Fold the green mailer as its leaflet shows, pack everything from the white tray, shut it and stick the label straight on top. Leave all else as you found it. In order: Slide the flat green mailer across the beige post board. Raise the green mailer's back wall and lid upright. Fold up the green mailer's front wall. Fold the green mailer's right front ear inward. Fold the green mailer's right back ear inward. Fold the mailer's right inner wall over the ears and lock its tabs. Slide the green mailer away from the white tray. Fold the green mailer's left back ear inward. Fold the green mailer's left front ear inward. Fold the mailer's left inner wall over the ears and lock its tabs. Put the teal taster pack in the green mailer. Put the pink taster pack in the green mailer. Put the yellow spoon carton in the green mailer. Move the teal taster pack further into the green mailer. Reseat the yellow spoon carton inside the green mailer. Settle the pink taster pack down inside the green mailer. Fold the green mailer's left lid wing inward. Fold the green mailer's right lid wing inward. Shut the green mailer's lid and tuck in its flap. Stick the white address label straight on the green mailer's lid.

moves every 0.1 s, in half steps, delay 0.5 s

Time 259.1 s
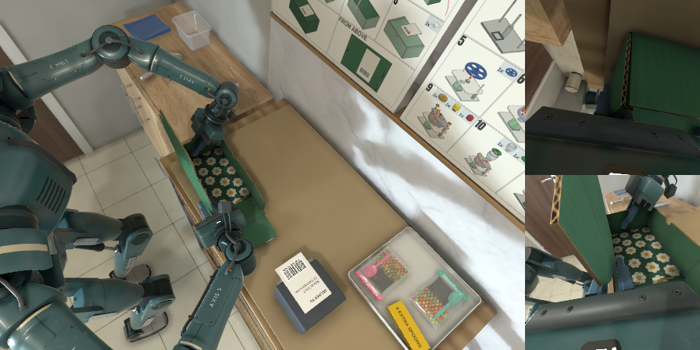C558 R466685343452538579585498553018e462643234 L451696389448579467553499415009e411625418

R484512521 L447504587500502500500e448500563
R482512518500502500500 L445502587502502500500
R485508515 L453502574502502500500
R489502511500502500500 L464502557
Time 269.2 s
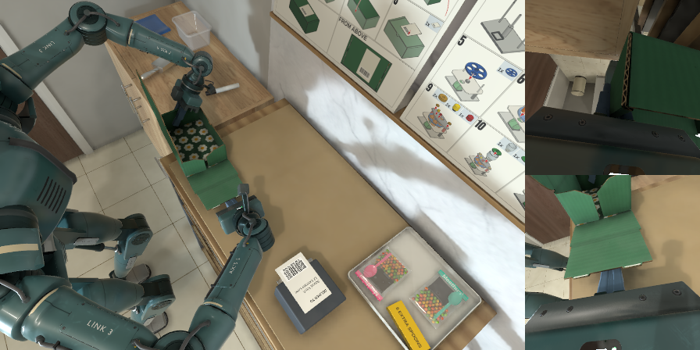C558 R479697351459558570587502549000e471639249 L432696418451579462550490414009e390623440

R478454538474526518500
R476458542474526518500
R476464544476528516500
R474474544477528514500
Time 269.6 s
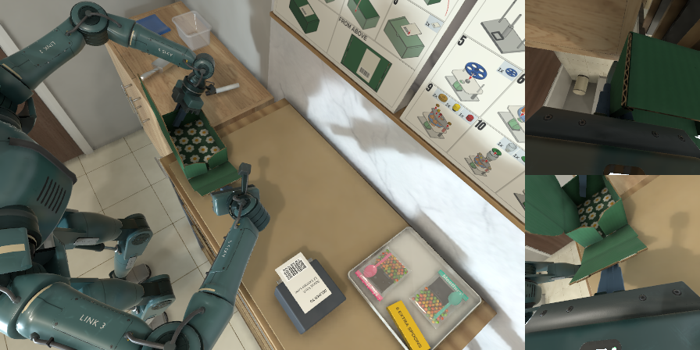C558 R477686355463566565592521532000e472630251 L433696418448579467551497414009e392623439

R474482542477528514500
R478488542477528514514
R484494537476532520500
R489500531473538526526e488468559
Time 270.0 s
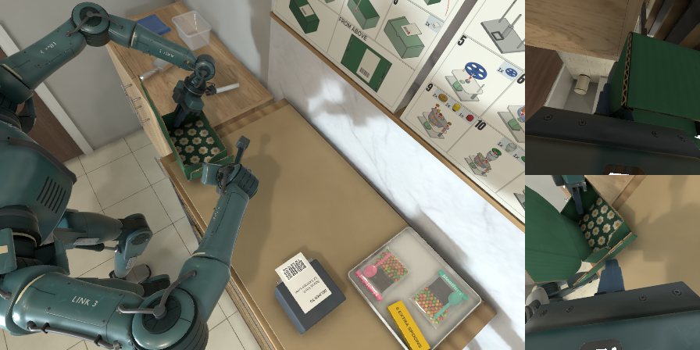C558 R472677363466573559593536509000e473616260 L433697418447579468550499414009e393623438

R492508525469542529500e486472561
R490516519467544529523
R487522511467542529500
R486526503469538527521e499508534
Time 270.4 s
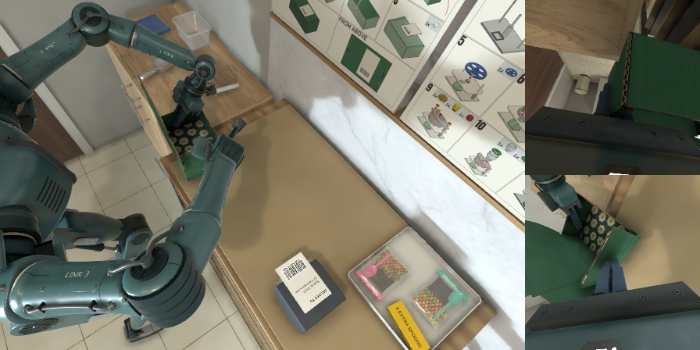C558 R467673372470580552587545482007e471605272 L433697418447579469550499413009e393623438

R486528497470532523500e504516524
R487528493472526517508e506520519
R487522493473520513500
R486518495473514511492
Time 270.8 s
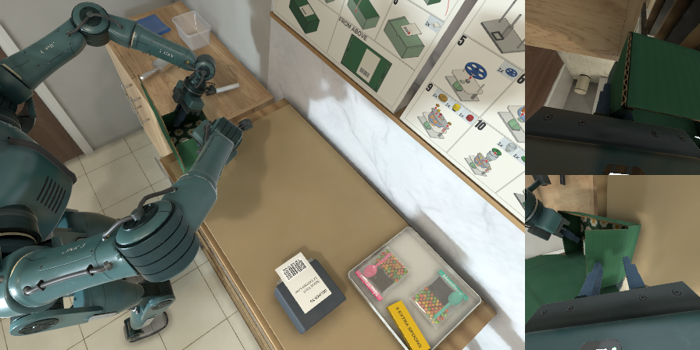C558 R465676377467585542565553446042e469600285 L433697418447579468551499414009e393623438

R486514501471504507500e492510545
R486514503467496505490e491520555
R488518499464490503500e488524565
R488520497464488503500e486528565
